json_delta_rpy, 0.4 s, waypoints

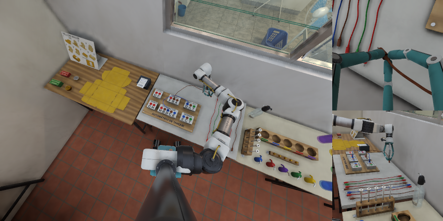R 614 -375 128, -27 -40 -87, 47 74 -49, 7, tips 0 -12 199, 6 4 199, -8 5 200. Base. Camera 45 -3 1108, 36 3 -93, 8 -100 0

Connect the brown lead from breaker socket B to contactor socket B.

{"arm": {"position": {"x": -21.5, "y": 75.0, "z": 103.5}, "rotation": {"roll": 18.9, "pitch": -9.4, "yaw": -18.5}, "grip": 0.00, "thumb": {"thumb_x": 0.0, "thumb_y": 5.5, "thumb_z": -1.7}, "index": {"index_x": -2.0, "index_y": -1.9, "index_z": -0.9}, "middle": {"middle_x": 2.5, "middle_y": -4.6, "middle_z": -1.0}}, "base": {"forward": -0.1, "left": 0.1, "turn_left": 0.0}}
